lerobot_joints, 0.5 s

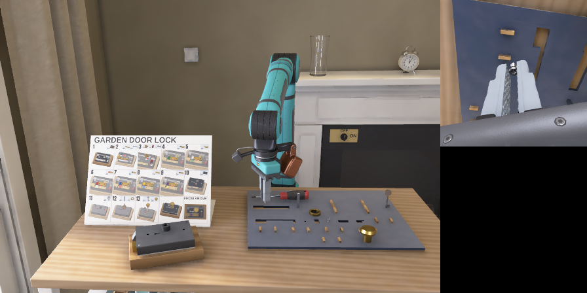R joints 9 2 101 0 77 -122, 662 -97 128, 0 1 -100, -93 -38 0, 10. Camera 1788 -127 681, -94 -9 -33, -8 100 -3
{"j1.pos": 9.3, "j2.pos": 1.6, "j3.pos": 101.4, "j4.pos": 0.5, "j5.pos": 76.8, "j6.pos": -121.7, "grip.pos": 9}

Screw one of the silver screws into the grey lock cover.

{"j1.pos": 20.4, "j2.pos": 10.4, "j3.pos": 90.9, "j4.pos": 0.0, "j5.pos": 78.5, "j6.pos": -144.0, "grip.pos": 0}
